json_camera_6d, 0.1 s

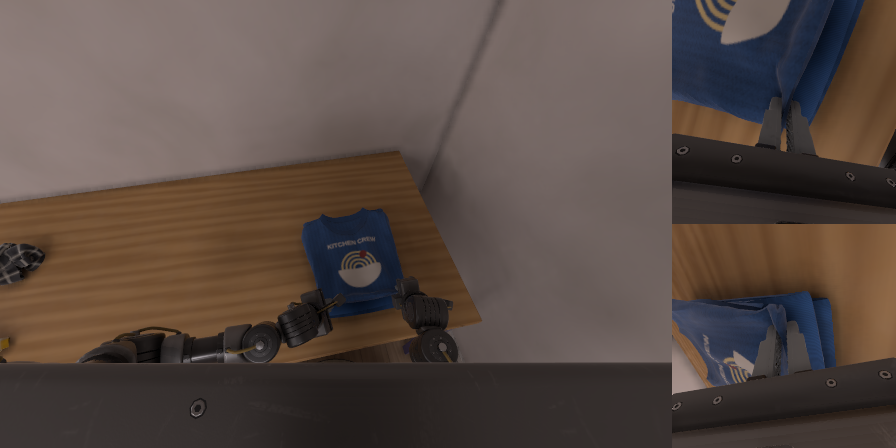R 194 203 788, -4 2 100, 17 98 -1, 9. L -22 237 764, 29 8 95, 29 94 -17, 8. Base. Head 0 56. Camera 1629, 0 -56 -83
{"right": {"position": [0.194, 0.203, 0.788], "rotation": [0.984, -0.172, 0.044, 0.173, 0.985, -0.009], "gripper": 0.009}, "left": {"position": [-0.022, 0.237, 0.764], "rotation": [0.912, -0.324, -0.252, 0.288, 0.943, -0.168], "gripper": 0.008}, "base": [0.000, 0.000, 0.000], "head": [-0.001, 0.980]}

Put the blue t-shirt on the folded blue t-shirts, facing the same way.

{"right": {"position": [0.195, 0.204, 0.784], "rotation": [0.984, -0.176, 0.041, 0.177, 0.984, -0.027], "gripper": 0.028}, "left": {"position": [-0.021, 0.240, 0.760], "rotation": [0.914, -0.325, -0.242, 0.286, 0.941, -0.183], "gripper": 0.023}, "base": [0.000, 0.000, 0.000], "head": [-0.001, 0.980]}
